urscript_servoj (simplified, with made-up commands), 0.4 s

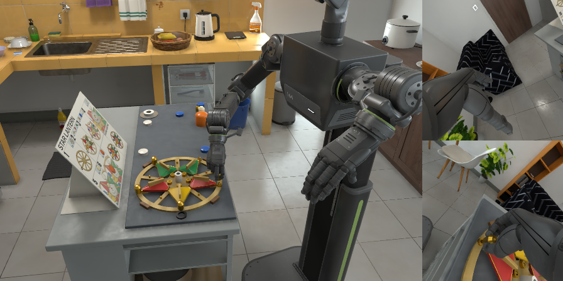R joints 7 47 -41 125 47 -58 -14, 347 -111 63, 0 -1 -100, 44 90 -1, 13, tips 12 25 104, 20 47 105, 4 53 105, -9 36 47, -18 35 43. L joints 56 119 -39 124 105 -61 16, 358 432 426, 0 0 -100, -100 0 0, 81, tips 13 10 103, 18 -89 104, 3 -90 105, -11 -90 102, -24 -88 86. Torso joints 853. Base. Camera 740 825 830, -31 -80 -52, -93 36 0
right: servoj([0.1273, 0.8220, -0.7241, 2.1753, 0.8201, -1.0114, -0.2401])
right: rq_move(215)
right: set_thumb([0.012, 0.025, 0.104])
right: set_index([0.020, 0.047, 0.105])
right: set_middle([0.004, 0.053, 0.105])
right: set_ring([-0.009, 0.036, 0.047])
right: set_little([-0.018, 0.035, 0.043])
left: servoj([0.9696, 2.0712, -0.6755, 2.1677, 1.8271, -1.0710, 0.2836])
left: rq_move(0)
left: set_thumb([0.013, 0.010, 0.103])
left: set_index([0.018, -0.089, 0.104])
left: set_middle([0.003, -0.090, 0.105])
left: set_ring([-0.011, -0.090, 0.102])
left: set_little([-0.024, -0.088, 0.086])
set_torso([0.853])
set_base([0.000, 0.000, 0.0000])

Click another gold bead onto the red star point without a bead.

right: servoj([0.1379, 0.8064, -0.7385, 2.1603, 0.8254, -1.0087, -0.2591])
right: rq_move(255)
right: set_thumb([0.015, 0.046, 0.096])
right: set_index([0.018, 0.037, 0.100])
right: set_middle([0.005, 0.040, 0.099])
right: set_little([-0.018, 0.034, 0.043])
left: servoj([0.9702, 2.0711, -0.6761, 2.1672, 1.8280, -1.0708, 0.2830])
set_base([0.000, 0.000, -0.0003])
